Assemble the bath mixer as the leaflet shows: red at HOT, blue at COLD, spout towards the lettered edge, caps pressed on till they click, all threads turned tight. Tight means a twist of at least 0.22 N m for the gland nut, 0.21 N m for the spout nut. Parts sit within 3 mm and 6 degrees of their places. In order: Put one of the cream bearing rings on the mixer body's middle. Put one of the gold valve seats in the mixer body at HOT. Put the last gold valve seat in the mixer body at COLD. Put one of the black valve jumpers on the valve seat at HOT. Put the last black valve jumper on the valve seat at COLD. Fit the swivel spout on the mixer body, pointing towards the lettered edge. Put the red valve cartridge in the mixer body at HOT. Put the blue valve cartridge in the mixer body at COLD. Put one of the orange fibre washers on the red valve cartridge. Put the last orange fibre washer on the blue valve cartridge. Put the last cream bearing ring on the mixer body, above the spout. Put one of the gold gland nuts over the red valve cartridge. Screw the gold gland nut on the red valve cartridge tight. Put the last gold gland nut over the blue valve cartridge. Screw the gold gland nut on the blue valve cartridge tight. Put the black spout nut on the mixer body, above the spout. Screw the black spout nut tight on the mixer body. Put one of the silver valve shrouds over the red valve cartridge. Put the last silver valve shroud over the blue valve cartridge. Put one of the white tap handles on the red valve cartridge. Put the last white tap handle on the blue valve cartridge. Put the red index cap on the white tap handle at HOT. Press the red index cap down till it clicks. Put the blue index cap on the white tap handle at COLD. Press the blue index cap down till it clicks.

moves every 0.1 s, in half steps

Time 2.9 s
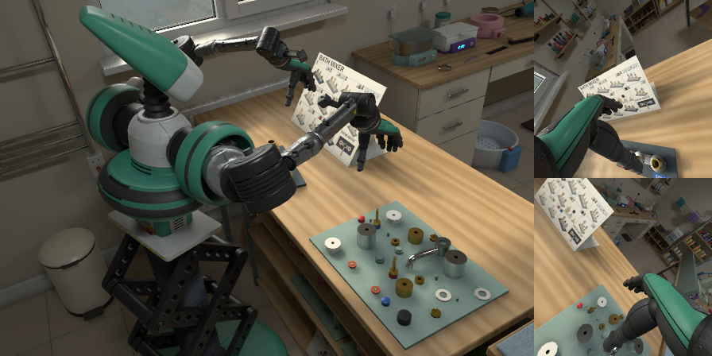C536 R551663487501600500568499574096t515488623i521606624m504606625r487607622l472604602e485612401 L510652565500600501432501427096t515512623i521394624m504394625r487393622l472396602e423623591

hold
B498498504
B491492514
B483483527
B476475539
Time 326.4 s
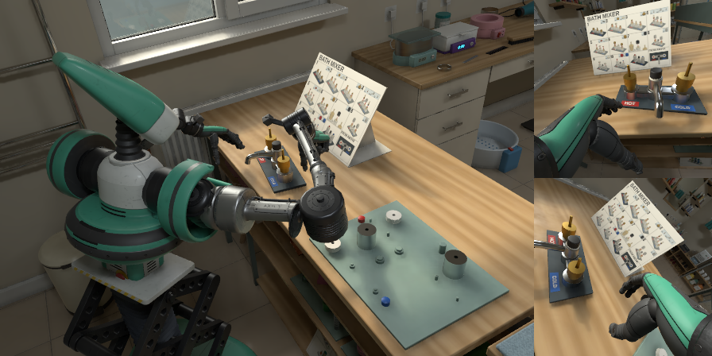C536 R516694533500600501548500588058t515510625i523583625m506583625r490541566l479539559e513659430 L445714588536589472430506429096t515512623i521394624m504394625r487393622l472396602e337713567

R556502399498476500500
R556502399500476500500
R556502399498476500500
R556502401498478500500e452550441
R556502401498478500500
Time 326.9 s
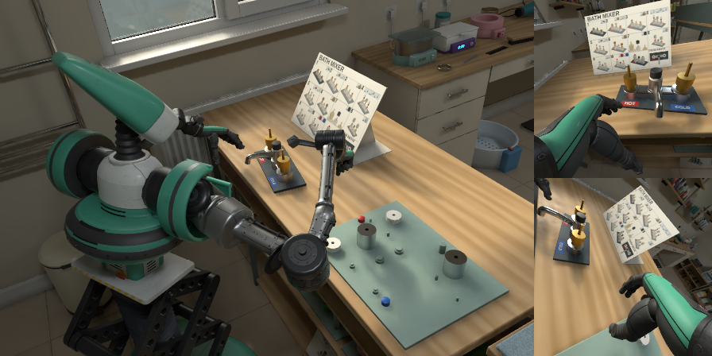C536 R530695508500600501530499595058t515510625i523583625m506583625r490541566l479539559e501673410 L445714588536589472430506429096t515512623i521394624m504394625r487393622l472396602e337713566

R556502401498478500500
R556506399498480500500
R556510401498482500500e469526476
R551524410498484500500e472530482
R543542423498486500500
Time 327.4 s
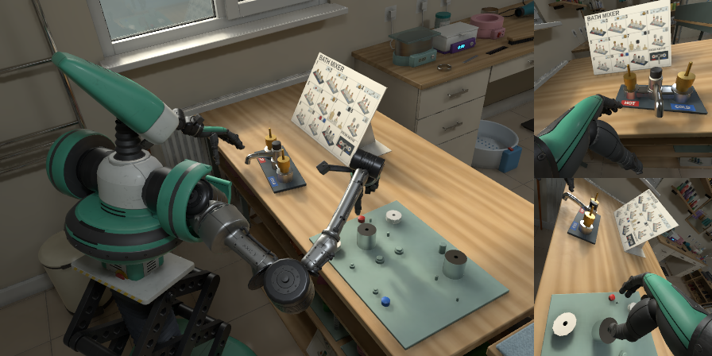C536 R543699484500600500514500599058t515510625i523583625m506583625r490541566l479539559e492681402 L445714588536589472430506429096t515512623i521394624m504394625r487393622l472396602e337713566

R529552447500490500500
R516558470498492500500
R506550489
R503540496
R500522500500500500500
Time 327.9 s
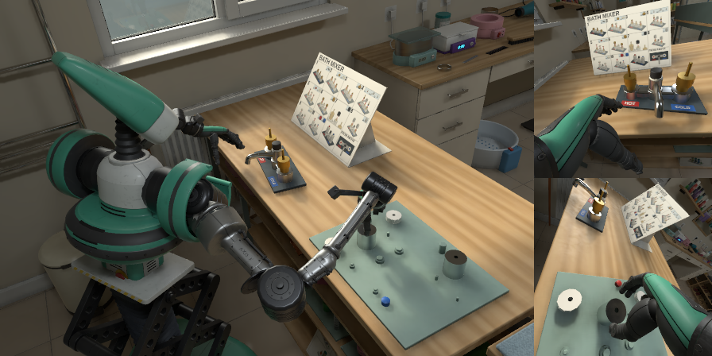C536 R546711478500600500509500600058t515510625i523583625m506583625r490541566l479539559e488684399 L445714588536589472430506429096t515512623i521394624m504394625r487393622l472396602e337713566

hold
hold
hold
R502506500
R506516501500498498500
R506532501
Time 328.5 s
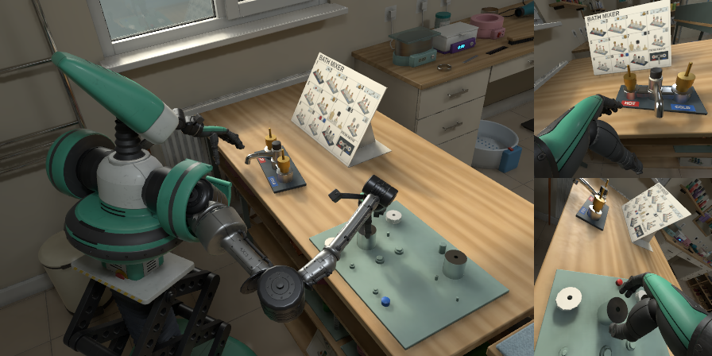C536 R547714479500600500508500600058t515510625i523583625m506583625r490541566l479539559e488684399 L445714588536589472430506429096t515512623i521394624m504394625r487393622l472396602e337713566

R502540500t500502500i500497500m500497500e494510499
R500534498t500505500i500495500m500495500e494512499
R500520500i500495500m500495500
R500508500500502500500t500504500i500495500m500495500
R500502500t500504500i500495500m500495500
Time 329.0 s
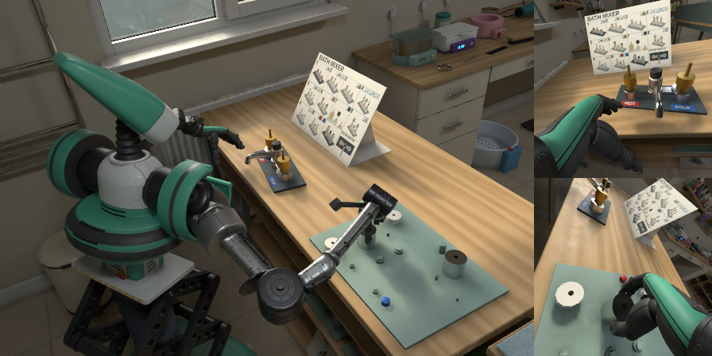C536 R547720479500600500509500600048t515514625i523577625m506578625r490541566l479539559e487685399 L445714588536589472430506429096t515512623i521394624m504394625r487393622l472396602e337713567

Rt500499500i500495500m500501500
Rt501504500i500499500m500499500
R500500500500498500500t501512499i500497500m500496499r500500498l500501498
Rt502519497i499494499m500492498r500500497l501500497
Rt501518497i499493499l501500497
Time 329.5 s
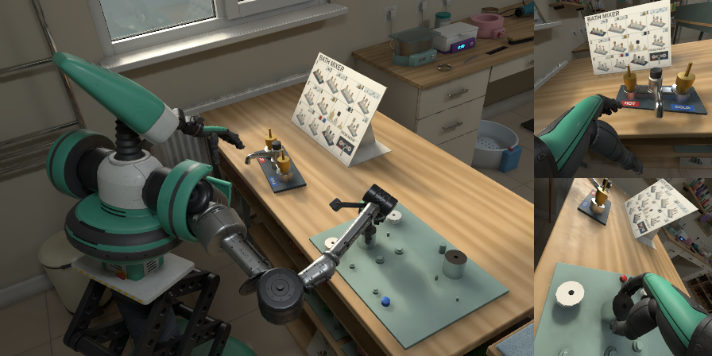C536 R547720479500600500508500600045t515516625i524576626m506577625r490541564l479539557e487685399 L445714588536589472430506429096t515512623i521394624m504394625r487393622l472396602e337713567

Rt501518497i499490499m500490498r500500497l501500498
Rr500500497l500500498
Rl500500498
Ri499490498r500500497l500500498
hold
R500502500i499491498r500501497l500501498
hold
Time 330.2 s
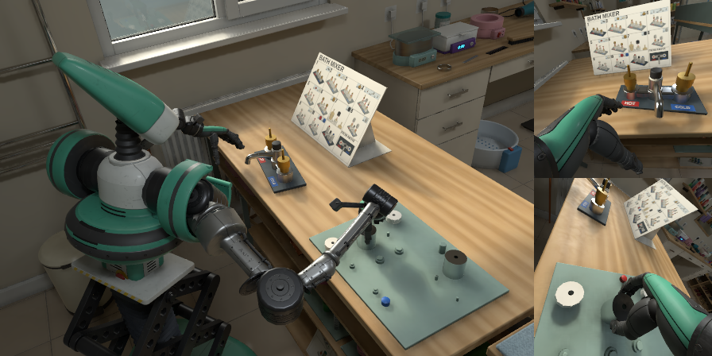C536 R547720479500600500508500600045t515516625i524575625m506577625r490541558l479540553e487685399 L445714588536589472430506429096t515512623i521394624m504394625r487393622l472396602e337713567

hold
R500488500r499501498l500501499
R500474502
R494460513
R484454528500496500500
